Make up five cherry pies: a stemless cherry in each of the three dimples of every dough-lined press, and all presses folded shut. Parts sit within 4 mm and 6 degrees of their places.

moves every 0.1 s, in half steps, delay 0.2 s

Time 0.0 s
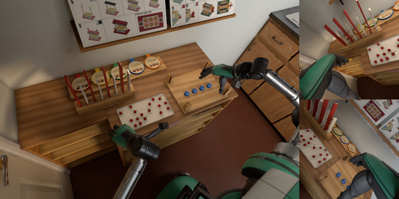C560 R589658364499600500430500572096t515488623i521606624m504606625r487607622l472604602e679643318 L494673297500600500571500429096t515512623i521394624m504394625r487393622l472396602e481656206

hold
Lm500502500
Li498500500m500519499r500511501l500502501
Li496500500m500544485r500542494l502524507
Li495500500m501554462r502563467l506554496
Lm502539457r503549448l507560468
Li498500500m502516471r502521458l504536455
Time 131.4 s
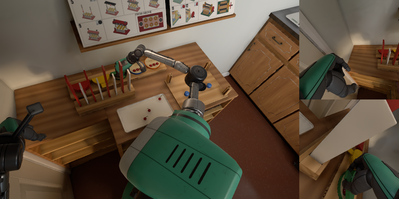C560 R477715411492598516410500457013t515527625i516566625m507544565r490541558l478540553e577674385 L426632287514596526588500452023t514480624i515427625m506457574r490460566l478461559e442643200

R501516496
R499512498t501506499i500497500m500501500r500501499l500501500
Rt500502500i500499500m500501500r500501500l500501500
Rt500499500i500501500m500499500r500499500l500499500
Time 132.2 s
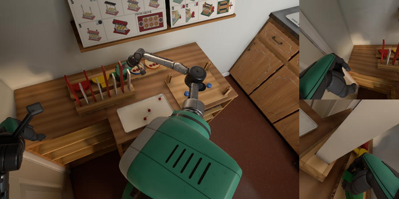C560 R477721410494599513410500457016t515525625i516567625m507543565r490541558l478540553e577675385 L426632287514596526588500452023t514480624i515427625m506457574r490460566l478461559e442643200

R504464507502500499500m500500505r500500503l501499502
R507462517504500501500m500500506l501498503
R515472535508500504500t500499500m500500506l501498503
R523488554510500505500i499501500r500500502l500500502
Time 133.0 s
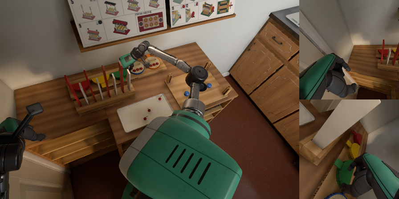C560 R482713423490597521410500457023t515520624i515573625m506543574r490541562l478538557e579674385 L426632287514596526588500452023t514480624i515427625m506457574r490460566l478461559e442643200

R535498585517500507500r500500502
R533500580515500508500r500500502l500501501
R528500563513500507500e499494503
R520500544512500505500
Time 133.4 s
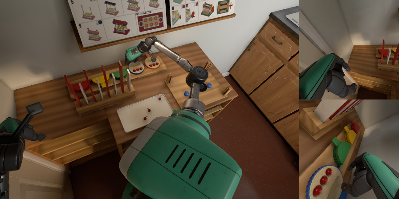C560 R490712441485594531410500457023t515520624i515573625m506543574r490541565l479539559e579674385 L426632287514596526588500452023t514480624i515427625m506457574r490460566l478461559e442643200

R509498522
R504500507
R500498500
hold
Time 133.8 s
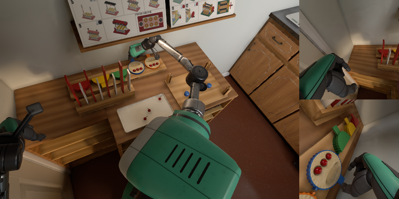C560 R493713449482591537410500457023t515520624i515573625m506543574r490541566l479539559e579673385 L426632287514596526588500452023t514480624i515427625m506457574r490460566l478461559e442643200

R499502503
R492514515
R484528528
R482540531
R489546524t500502500i499498500
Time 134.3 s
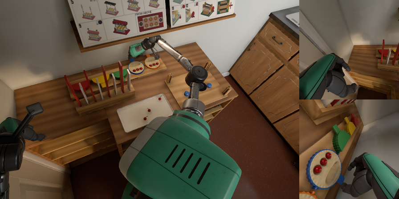C560 R493713450482591537410500457023t515520624i515573625m506543574r490541566l479539559e578673385 L426632287514596526588500452023t514480624i515427625m506457574r490460566l478461559e442643200

R495538512t500508500i500493500
R499524504t500511500i500489500
R500510500t500502500i500496500
Rt500503499i500496499m500500499r500500499l500500499
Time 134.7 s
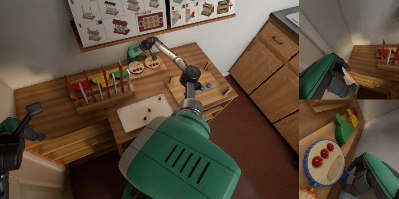C560 R490722455483591536410500457019t515523624i515571625m506543574r490541566l479539559e571676387 L426632288514596526588500452023t514480624i515427625m506457574r490460566l478461559e442643200

Rt501506498i501495498m501500497r500500497l500500497
Rt501507499i501494499
Rm500500497r500500497l501501497
Rt501506499m500500497r500500497
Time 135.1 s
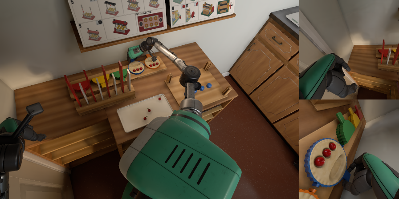C560 R490723455482591537410500457013t515527624i515567625m506543573r490541565l479539558e571676387 L426632287514596526588500452023t514480624i515427625m506457574r490460566l478461559e442643200

R500498500m500500497l501501498
R500486500m500500497r500500497l500500498
R501470497
R505450490503500503500m500500497r500501498l500501498
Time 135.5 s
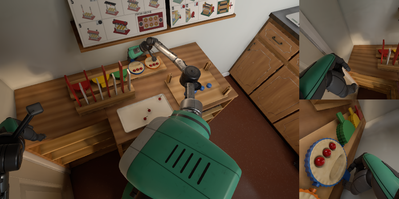C560 R490723455482591537410500457012t515528624i515567625m507543569r490541561l479540555e571676387 L426632287514596526588500452023t514480624i515427625m506457574r490460566l478461559e442643200

R510436478508500504500
R519432459510500505500
R528436441513500507500m500501499r499501499
R537454424513500507500
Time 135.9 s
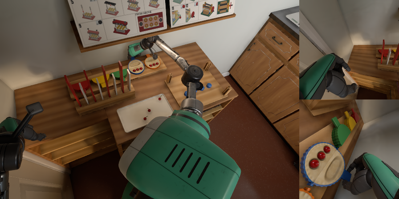C560 R491715454481590539410500457012t515528624i515567625m507543565r490541558l479541553e575674386 L426632288514596526588500452023t514480624i515427625m506457574r490460566l478461559e442643200

R542474414510500505500
R542502414492498496500
R537524424476498489500
R528542441468500485500
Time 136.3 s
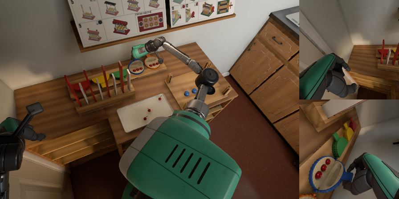C560 R498705440478585547409500457013t515528624i515567625m507544564r490542558l478542552e594671379 L426632287514596526588500452023t514480624i515427625m506457574r490460566l478461559e442643200

R520550456468500485500
R512548471477498488500
R507540483486498494500
R503528491
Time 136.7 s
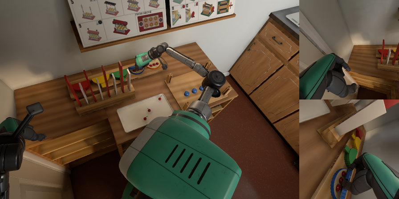C560 R504712426485594531410500457013t515527624i515566625m507544564r490542558l478542552e599670376 L426632287514596526588500452023t514480624i515427625m506457574r490460566l478461559e442643200

R502520493
R501516496
R499514498t500505499i500496499
R499506498t500502500i500499500
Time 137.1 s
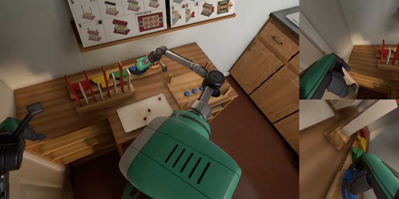C560 R505719424488596525410500457013t515527624i515566625m507544564r490542558l478542552e599671376 L426632287514596526588500452023t514480624i515427625m506457574r490460566l478461559e442643200

Rt500499500i500501500
Rt500499500i500502500
R500496500t500499500i500502500
R500486500t500498500i500503500
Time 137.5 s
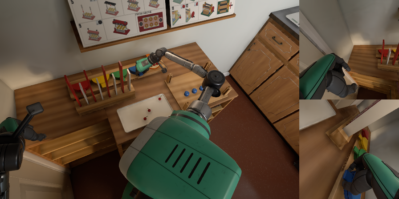C560 R505721423488596525410500456015t515526625i515567625m507544564r490542558l478542552e599671376 L426632287514596526588500452023t514480624i515427625m506457574r490460566l478461559e442643200

R501476502t500495500i500505500m500500502r500500501l500499501
R503464510504500501500m500499505r500500502l500498503
R508462520507500502500m500500506l500499502e503508501
R518472543510500505500t500499500m500500506r501497504l500500502e503506497
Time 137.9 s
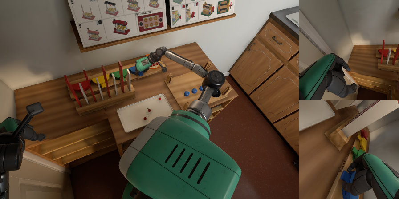C560 R505718424487596525410500456019t515523625i515571625m507544565r490542558l478541553e599670376 L426632287514596526588500452023t514480624i515427625m506457574r490460566l478461559e442643200

R526486563513500507500m500500504r500498504e499506503
R532498576513502507500m500500503l500500502e493502504
R531498578513500507500r500500502
R532500576514500506500r500500502l500500502
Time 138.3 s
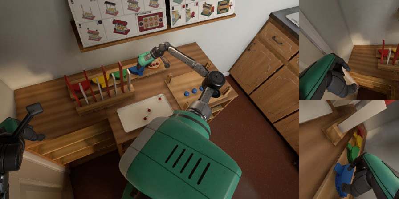C560 R509713432485594531410500456023t515520625i515573625m507544572r490540562l478540555e599671376 L426632287514596526588500452023t514480624i515427625m506457574r490460566l478461559e442643200

R532500576514500506500r500500502
R533500578514500506500
R530500577514500506500l501500501
R527502565513500507500
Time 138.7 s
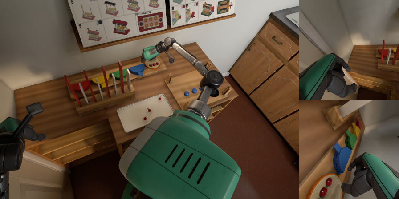C560 R515712448481590540410500457023t515520625i515573625m507544574r490540565l478540558e597672378 L426632287514596526588500452023t514480624i515427625m506457574r490460566l478461559e442643200

R520500550510500505500
R513498527l500499501
R505498509
hold
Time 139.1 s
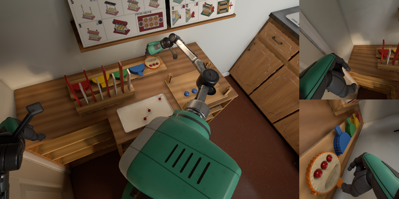C560 R520713460477586546410499456023t515520625i515573625m507544574r490540566l479540558e592672380 L426632287514596526588500452023t514480624i515427625m506457574r490460566l478461559e442643200

hold
R492514515
R484530530
R483544533
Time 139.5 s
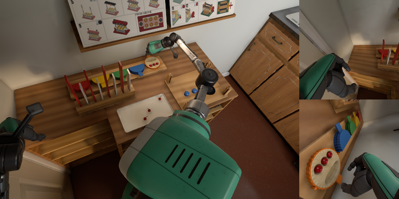C560 R521713463477585548410500456023t515520625i515573625m507544574r490540566l478539559e591672380 L426632287514596526588500452023t514480624i515427625m506457574r490460566l478461559e442643200

R489548524t500504500i500497500
R495538512t500509500i500492500
R499524503t500504500i500495500l501500500
R500510500t501506499i501494499m500500499r500501499l501500499
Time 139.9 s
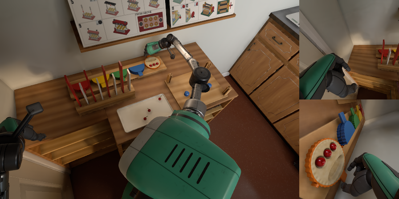C560 R518722469477585547410500456020t515522625i515572625m507544574r490540566l478539559e583674384 L426632288514596526588500452023t514480624i515427625m506457574r490460566l478461559e442643200

Rt501508498i501493498m500500497r500500497l501500497
hold
Rm500500497r500500497l500500497
Rm500500497r500500497
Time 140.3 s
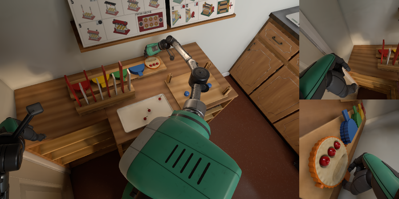C560 R518724469477585548410500456013t515527624i516566625m507544572r490540564l479539557e582675384 L426632287514596526588500452023t514480624i515427625m506457574r490460566l478461559e442643200

Rm500500497r500500497l500501498
R500498500m500500497r500500497l501501498
R500486500
R501468497m500500497r500501498l500501498
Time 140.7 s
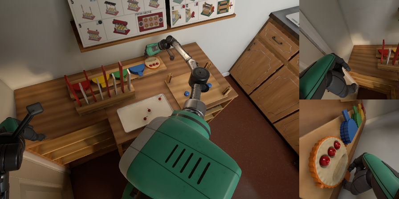C560 R518724469477585548410500456013t515528624i516566625m507544568r490540560l479540554e582675384 L426632287514596526588500452023t514480624i515427625m506457574r490460566l478461559e442643200

R503450491
R509440482
R516434466m500501499r500502499
R524436451
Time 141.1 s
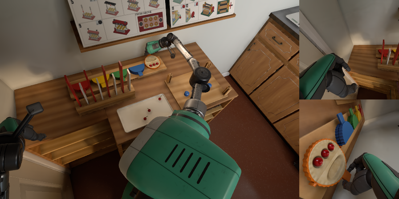C560 R518717468477585548410500456013t515527624i515566625m507544565r490541558l478541552e584674384 L426632288514596526588500452023t514480624i515427625m506457574r490460566l478461559e442643200

R532450434500500500500
R537468424497500499500
R536488428488500495500e558500465
R529504439478500490500
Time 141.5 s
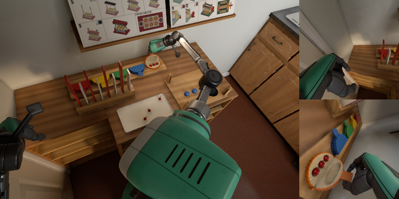C560 R524705457477584548410500457013t515527624i515566625m507545564r490542557l478541552e596671378 L426632287514596526588500452023t514480624i515427625m506457574r490460566l478461559e442643200

R524518451471500486500
R520530456466500484500
R516536464463500482500
R513542473466500484500
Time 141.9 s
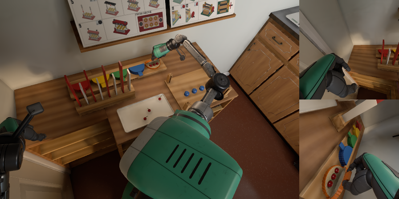C560 R530707445483592535410500457013t515527624i515566625m507545564r490542557l478541552e604671373 L426632287514596526588500452023t514480624i515427625m506457574r490460566l478461559e442643200

R509542481475498487500
R505538488485498492500
R501530491492500496500
R503522495
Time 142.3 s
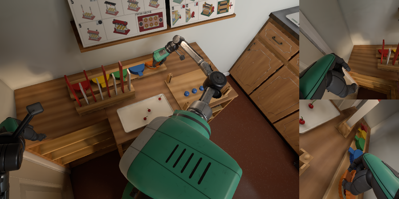C560 R533716439493599515410500457013t515527624i516566625m507545564r490542557l478541552e601671375 L426632287514596526588500452023t514480624i515427625m506457574r490460566l478461559e442643200

R501516497
R499512498t500505499i500496499
Rt500502500i500499500
Rt500499500i500501500
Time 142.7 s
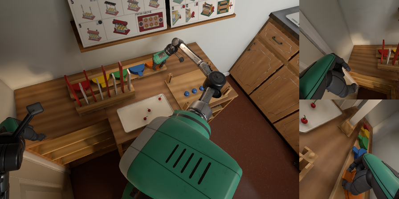C560 R533720438494599513410500457014t515527624i516566625m507545564r490542557l478541552e600671375 L426632287514596526588500452023t514480624i515427625m506457574r490460566l478461559e442643200

R500498500t500499500
R500496500t500498500i500502500
R500486500t500498500i500503500
R502476499t500497500i500503500
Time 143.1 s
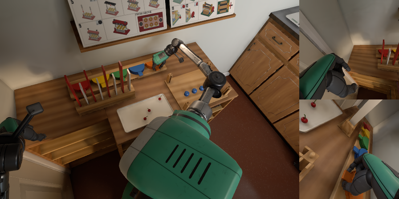C560 R533721438494599513410500457016t515525625i515567625m507545564r490542557l478541552e600671375 L426632287514596526588500452023t514480624i515427625m506457574r490460566l478461559e442643200

R509464501t500497500i500503500m500499503r500500502l500500502
R523460506i500503501m500499505
R547460510m499500506r500497504l501497503
R570468516t500499500i500502500m499500506r500497504l501498503
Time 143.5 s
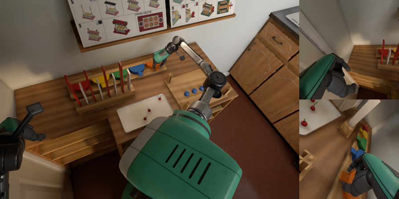C560 R534715438494599513410500457021t515522624i515571625m507544566r490542558l478541553e601671375 L426632287514596526588500452023t514480624i515427625m506457574r490460566l478461559e442643200

R586480519m500500505r500498504l500499502
R593494521m500500502l500500502
R594500521m500500502r500500502l500500502
R594500521m500500501
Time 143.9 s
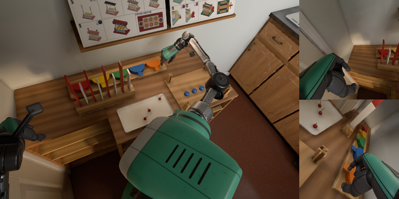C560 R549710441493599513410500457023t515521624i515573625m506544573r491539563l479539556e603670373 L426632287514596526588500452023t514480624i515427625m506457574r490460566l478461559e442643200

R594498521r500501501l500500502
R593498521r500501501
R577500518
R556500512
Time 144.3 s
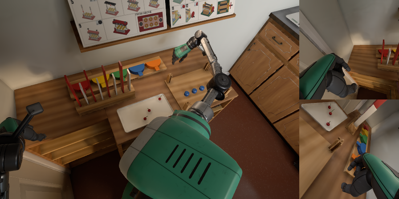C560 R568710445493599513410499457023t515521624i515573625m506544574r491540565l479539559e605670372 L426632287514596526588500452023t514480624i515427625m506457574r490460566l478461559e442643200

R531500505
hold
R500500500
hold
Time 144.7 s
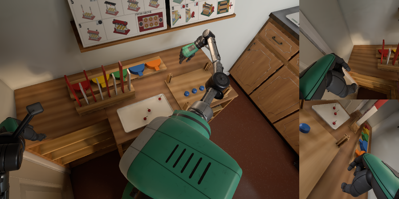C560 R578710447493599513410499457023t515521624i515573625m506544574r491540565l479539559e603670373 L426632287514596526588500452023t514480624i515427625m506457574r490460566l478461559e442643200

hold
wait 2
R501498502
hold
hold
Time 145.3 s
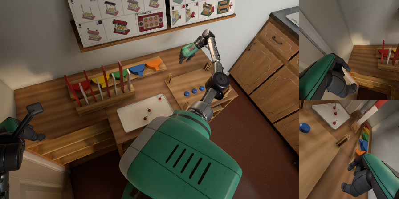C560 R578710447494599513410500457023t515521624i515573625m506544574r491540565l479539559e603670373 L426632287514596526588500452023t514480624i515427625m506457574r490460566l478461559e442643200

R500500500
hold
hold
hold
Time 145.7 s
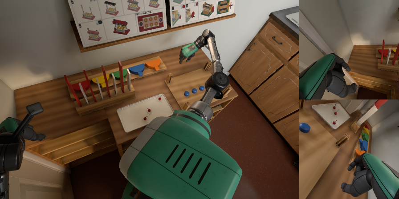C560 R578710447494599513410500457023t515521624i515573625m506544574r491540565l479539559e603670374 L426632287514596526588500452023t514480624i515427625m506457574r490460566l478461559e442643200

hold
hold
hold
hold
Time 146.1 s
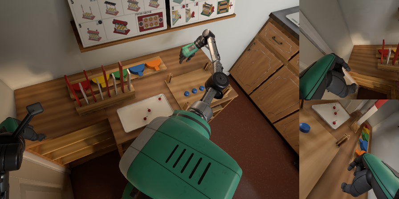C560 R578710447494599513410500457023t515521624i515573625m506544574r491540565l479539559e603670374 L426632287514596526588500452023t514480624i515427625m506457574r490460566l478461559e442643200

done
